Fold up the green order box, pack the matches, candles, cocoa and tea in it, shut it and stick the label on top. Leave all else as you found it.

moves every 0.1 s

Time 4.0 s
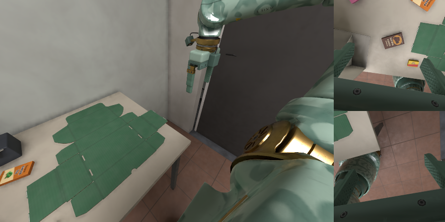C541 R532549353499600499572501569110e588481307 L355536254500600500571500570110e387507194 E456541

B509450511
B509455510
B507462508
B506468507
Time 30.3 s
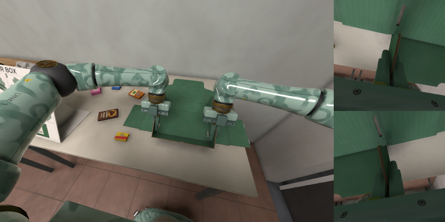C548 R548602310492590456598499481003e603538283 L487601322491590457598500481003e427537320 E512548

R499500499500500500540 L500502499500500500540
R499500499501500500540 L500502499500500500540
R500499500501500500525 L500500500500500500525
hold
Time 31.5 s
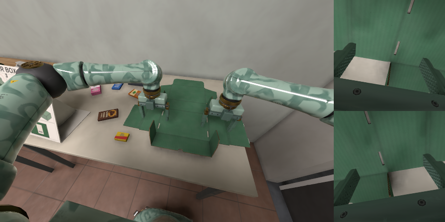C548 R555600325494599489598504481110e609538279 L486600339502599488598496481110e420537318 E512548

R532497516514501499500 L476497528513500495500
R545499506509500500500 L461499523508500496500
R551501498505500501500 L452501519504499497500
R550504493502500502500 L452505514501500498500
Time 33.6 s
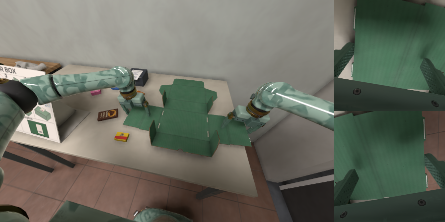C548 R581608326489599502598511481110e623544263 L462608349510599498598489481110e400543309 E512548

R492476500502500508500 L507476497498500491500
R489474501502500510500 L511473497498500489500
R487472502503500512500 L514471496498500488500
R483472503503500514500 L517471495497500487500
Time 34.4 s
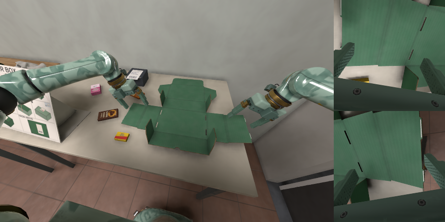C548 R581593326464593507591536482110e628541256 L462593349536593493591463483110e392540303 E512548

R509502497501500502500 L492501501
hold
R500499500500500500500
R499499500
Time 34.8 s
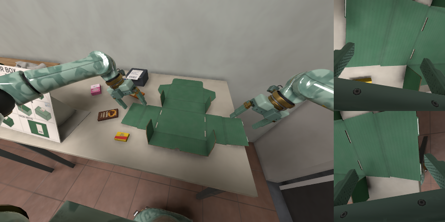C548 R582593326463593507591537483110e629542254 L462593349536593492591463483110e391541302 E512548

hold
R500501499 L498501500
R500508499500501500500 L490510504500501500500
R499516500 L482519508
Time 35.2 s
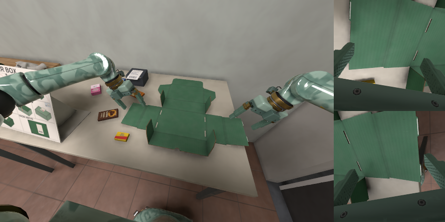C548 R582596326463593507591537482110e629543254 L459596351536593492591463482110e391542302 E512548

R499523500500501500500 L487526506500501500500
R499525500 L497527502501501501500
R499519499 L503519499
R497511500 L505508498
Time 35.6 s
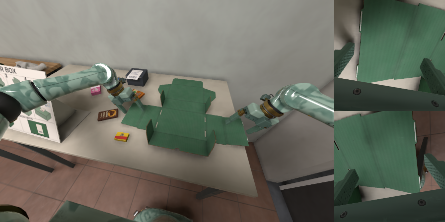C548 R581605326463593507591537481110e628547254 L457606352535593492591464481110e391546302 E512548

R493504501 L506501498
R490500502500500501500 L507497498500500499500
R491489501501500507500 L508487498498500493500
R494478501503500513485 L507476498497500486485
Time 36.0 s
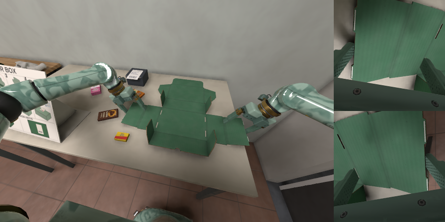C548 R578603327458590508588543482108e628547255 L460602351541591491589458482110e392546302 E512548

R492473501504500516500 L509472497497500482500
R492477501504500516464 L508477498497500483460
R495489501503500513500 L505490499497500487465
R498500500502500510460 L502500499497500490460
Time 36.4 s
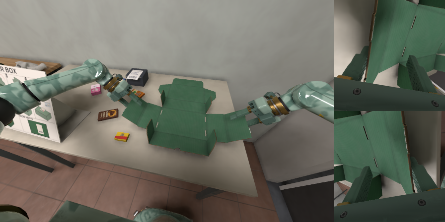C548 R576596327441580512578561484047e630548251 L463596351559579488578439484047e389546299 E512548

R501504499502500508465 L500504499498500492464
R503503499502500507477 L497503500499500493476
R505503499501500505500 L495504500499500495500
R505505498500500503500 L494505501499500497500
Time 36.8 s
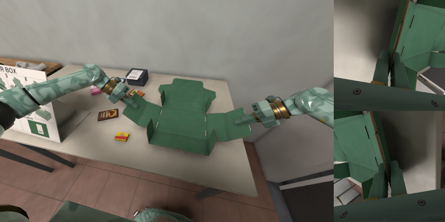C548 R577598327434574513572568485007e630551249 L461597351566574486572432485006e388549298 E512548

hold
hold
R500499499
R500499499500500500493 L500500499500500500495
hold
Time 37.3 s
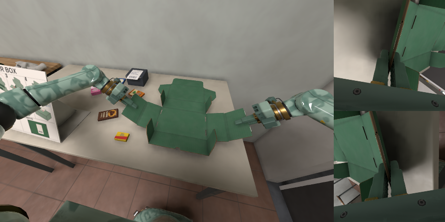C548 R578598327433573513572568485004e630551248 L461598351567573486572432485007e388550297 E512548

hold
hold
hold
hold
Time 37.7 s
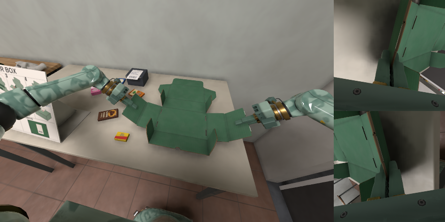C548 R578598327433573514571568485002e630551248 L461598351567573486571431486002e388550297 E512548

R495493500499500493500 L504492498502500507500
R489484502497499486500 L510483497503500514500
R483476503496499482500 L517475496504500518500
R478472504496499482500 L522472495504501518500
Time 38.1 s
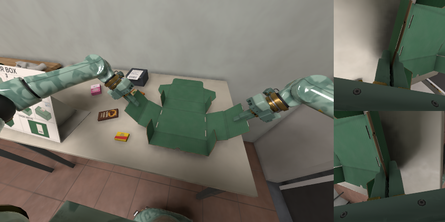C548 R573591328449585511584552482002e629546253 L466591350551585490584448483002e390545300 E512548

R472472505496499482500 L528472494504501518500
R468475506496499482500 L532474492504501518500
R463480507496499482500 L536479491504501518500
R461485507496499482500 L538485491504501518500
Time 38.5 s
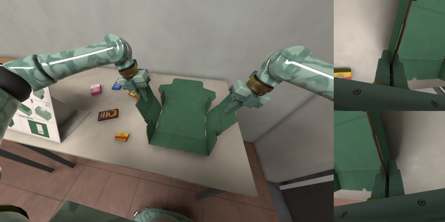C548 R560582331474596506594526480002e621535268 L478581348526596495595474481002e402535310 E512548

R461491507495499481500 L540491490504501519500
R462496507495499481500 L539497490503501519500
R465501506496499482500 L535502491503501518500
R469504506496499484500 L531505492503501517500
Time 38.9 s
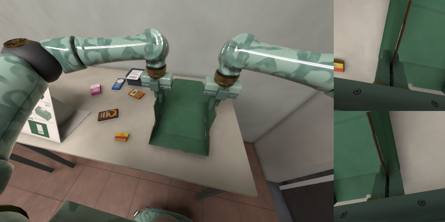C548 R545581334503600500598497479003e601525284 L493580345497600501598503480002e424525319 E512548

R479503504497499490500 L520505494502501511500
R492501501499500498500 L507503497500500502500
R507498497502500509500 L492499501498500491500
R518496495503500517500 L481496503496500483500
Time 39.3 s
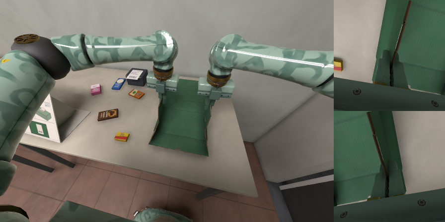C548 R545581334502600500598498480002e596523287 L494580344498600500598502480002e430523320 E512548

R525496494504500520500 L474497505496500480500
R528498493504500520500 L471499506496500480500
R530501493504500520500 L469502507496500480500
R531505493504500520500 L469505506496500481500
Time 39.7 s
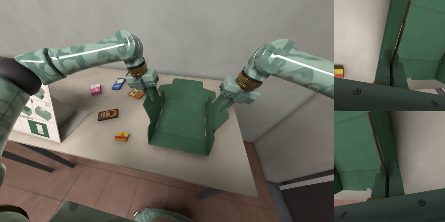C548 R556581331473596505594528481002e615532273 L482580347527596494594472480002e408532314 E512548

R529508493504500519500 L471509506496500481500
R527510494504501519500 L473511506495500480500
R523511495504501519500 L476513505495500481500
R520511496504500518500 L480513504496499482500
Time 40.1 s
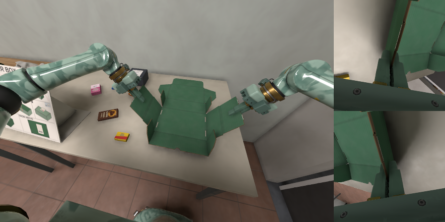C548 R567585329447584511582554483002e627542258 L471585349553584489582446483002e394541304 E512548

R512507497503500511500 L488508502498499489500
R505503499 L495503501499500496500
hold
R500500500500500500500
L500499499500500500500
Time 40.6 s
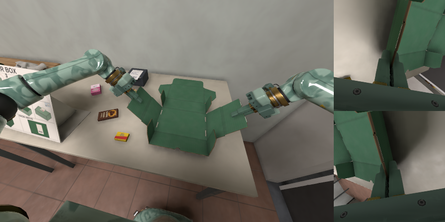C548 R569586329441580512578560484002e629546254 L469586349559580488578440484002e390544301 E512548

hold
R499499499
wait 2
L501499499
hold
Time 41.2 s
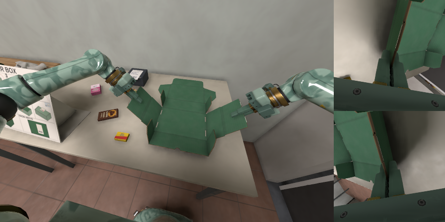C548 R569586329441580512579560484002e629545254 L469586349559580488578440484002e390544301 E512548

hold
hold
R500500500500500500528
hold
hold
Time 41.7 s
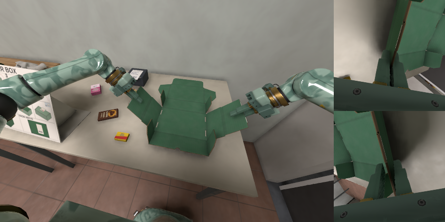C548 R569586329441580512579560484030e629546254 L470586349559580488578440484002e391544301 E512548

hold
R505492498
R513481496
R516472491501497499503
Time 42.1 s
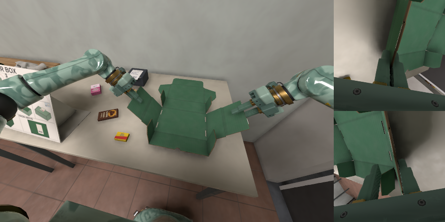C548 R572583328441580512579560484030e629544253 L470586349559580488578440484002e391544301 E512548

R512470485503493496500
R502476481505489492506
R490487479506487490500
R483495478506486490505
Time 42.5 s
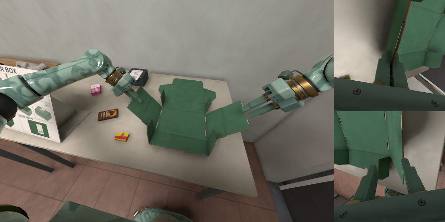C548 R573573321448585510585552499039e631539250 L470586349559580488578440484002e391544301 E512548

R481497478506485490500
R481497478507485490505
R481498479507485489500
R481497479506485489505
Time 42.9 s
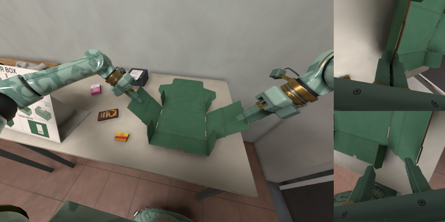C548 R565572312459591509590538522049e631537250 L470586349559580488578440484002e391544301 E512548

R480497479506485490500
R480497480506485490506
R479498482507485490500
R475500488507486490508
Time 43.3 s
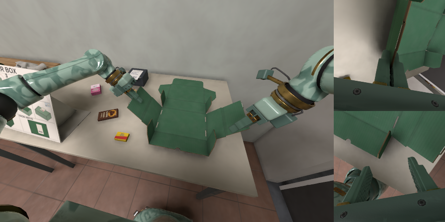C548 R557571304472595511587521545060e629534255 L470586349559580488578440484002e391544301 E512548

R469503494506486490500
R464506500506485490510
R460508505506485490500
R458508507507485490510
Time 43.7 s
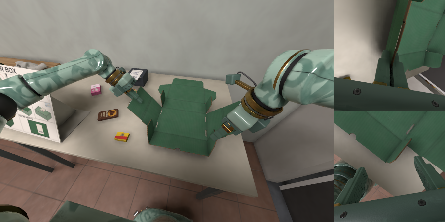C548 R542574303484598515577503564078e618532270 L470586349559580488578440484002e391544301 E512548

R458508507507486490500
R458509507507486490509
R457508508507486490500
R458509507507485490509
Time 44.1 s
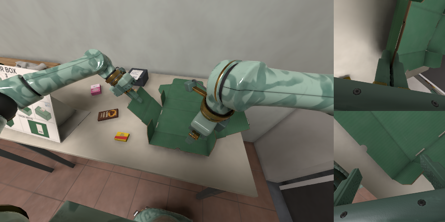C548 R524578306495597523561485578097e599529286 L470586349559580488578440484002e391544301 E512548

R460511507507485490500
R467516507507485490504e458509517
R476526505507485490500 L500499499
R486535504507486491500
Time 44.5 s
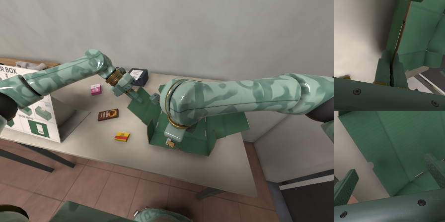C548 R510585309504595532538469587110e581532294 L470586349559580488578440484002e391544301 E512548

R496539503506488492500
R501537501505489493500
R502528501504492494500
R501517500502495496500
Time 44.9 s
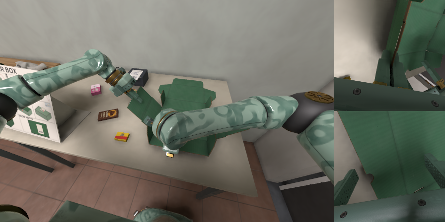C548 R509600310508591540520459589110e576542294 L470586349559580488578440484002e390544301 E512548

R500507500
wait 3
R500500499
hold
hold
R500499499
hold
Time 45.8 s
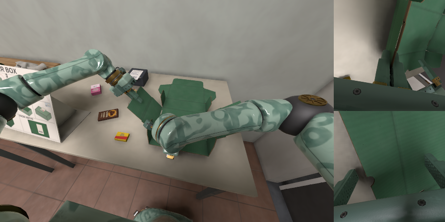C548 R509602310509591541518458589110e576544294 L470586349559580488578440484002e391544301 E512548

hold
hold
R502504499e503508499
R503508501
R503507506
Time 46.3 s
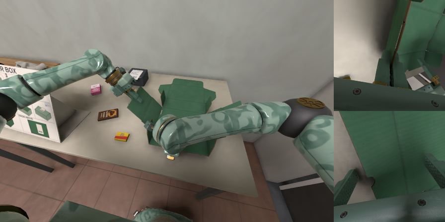C548 R509604310509591541518458589110e577546294 L470586349559580488578440484002e390544301 E512548

R503501510500500500495
R502492509
R501484506501500500476
R501481504
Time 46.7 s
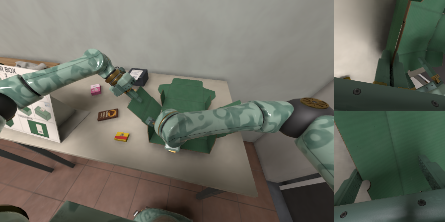C548 R510601314509591541518458589085e578544294 L469586349559580489578440484002e390544301 E512548

R501482505500500500475
R502488507499500501500
R502493510498500501479
R502499511493500502500
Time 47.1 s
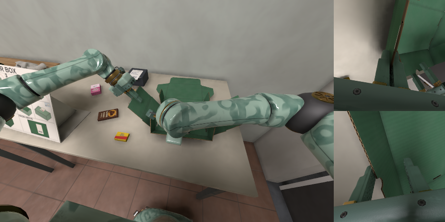C548 R511596316508592539518460590041e579541294 L469586350559580490579440485003e390544301 E512548

R502503512487500503484
R503505510483500504500
R502506507481501504486
R501505504481501504500
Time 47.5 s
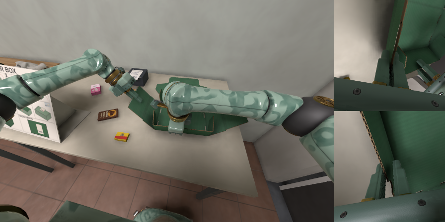C548 R511598320504598517519483597013e580544293 L469586349559580489579440485003e390544301 E512548

R500504502482500504488
R500503499488500503500
R499504494
R499504493
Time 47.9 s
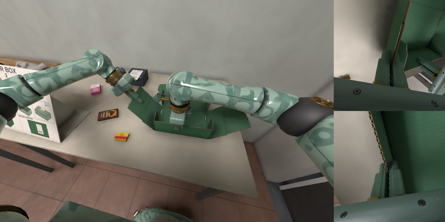C548 R511598321501600501519499598003e579544293 L470586349559580487578440484002e391544301 E512548

hold
hold
hold
R500506497 L500499501501499500528
